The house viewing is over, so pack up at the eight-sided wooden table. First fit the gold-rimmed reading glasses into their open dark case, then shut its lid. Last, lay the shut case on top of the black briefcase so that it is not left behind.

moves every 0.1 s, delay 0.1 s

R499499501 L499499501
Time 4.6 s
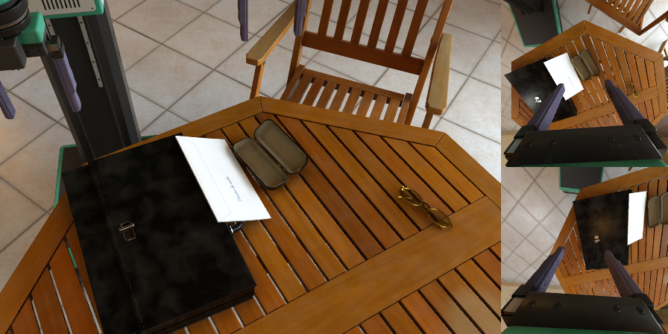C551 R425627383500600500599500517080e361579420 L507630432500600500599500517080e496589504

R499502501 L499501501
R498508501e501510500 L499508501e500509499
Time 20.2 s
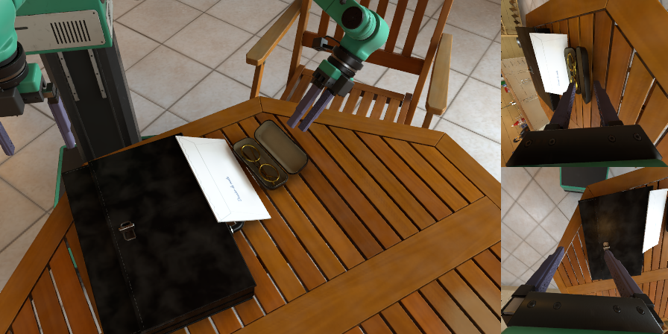C551 R413647383500600500599500517080e348598418 L522692436441568457555574540036e500628504

R476499500 L498510498491500512497
R487499501 L495510496494500508497
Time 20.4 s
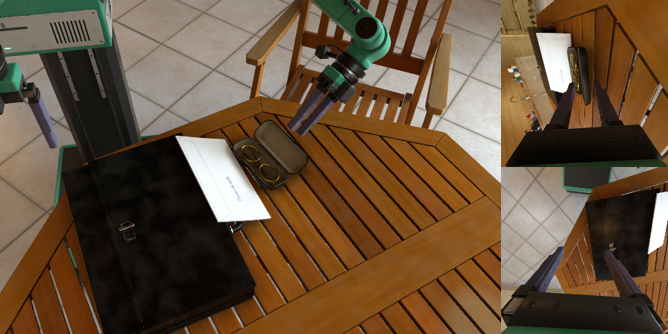C551 R408647382500600500599500517080e343597418 L521694435434559452548581534036e502631499

R494500501 L490510495497500504495
L488509493
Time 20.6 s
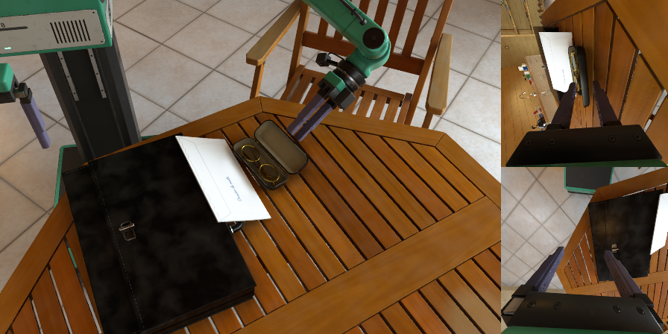C551 R407647382500600500599500517080e342597418 L520697434432555451545584532031e502632497

L488507493
L491504496500500500500
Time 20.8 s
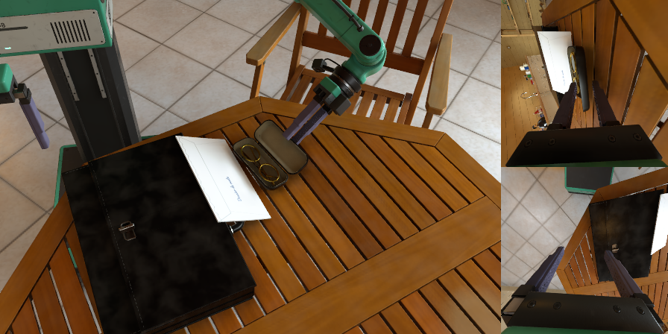C551 R407647382500600500599500517080e342597418 L517699432432555451545584532031e502632497

L496501499
hold
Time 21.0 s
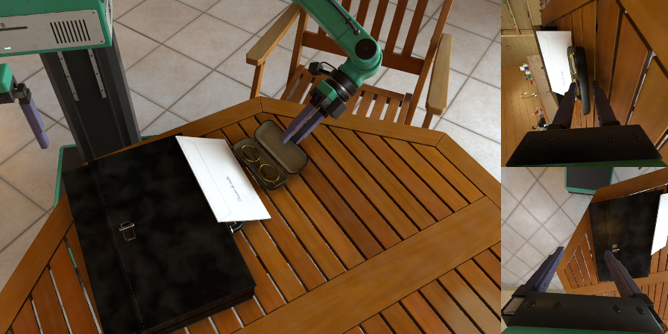C551 R407647382500600500599500517080e342597418 L516699432432555451544584532031e502632497

L499499501500500500469
R499499501 L499499501
hold
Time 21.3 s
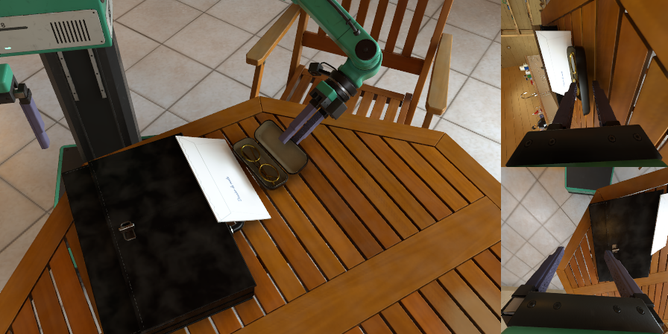C551 R407647382500600500599500517080e342597418 L516699432432554451544584532031e502632497

hold
hold
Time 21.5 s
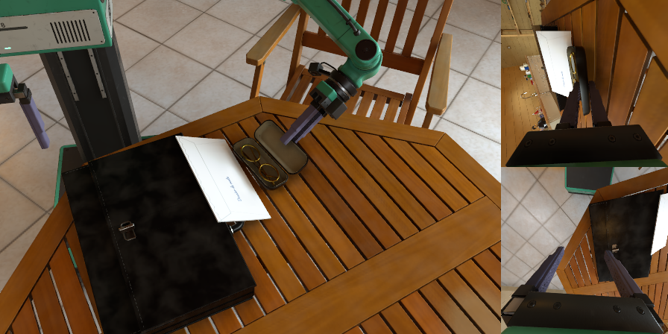C551 R407647382500600500599500517080e342597418 L516699432432554451544584532016e502632497

hold
L499499501500500499500
L499498501503500496500
L498496500505500492500
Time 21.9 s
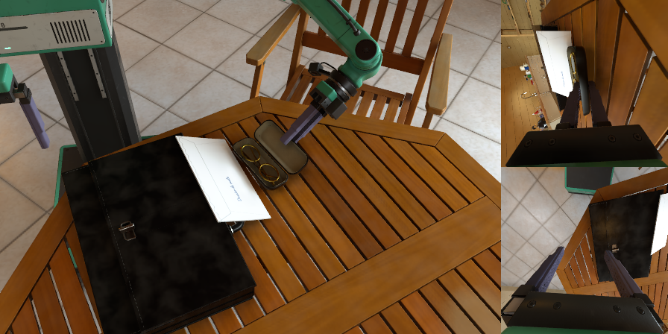C551 R407647382500600500599500517080e342597418 L516699432432555451545583532016e502631498

L497494500508500488500
L497493499510500486500
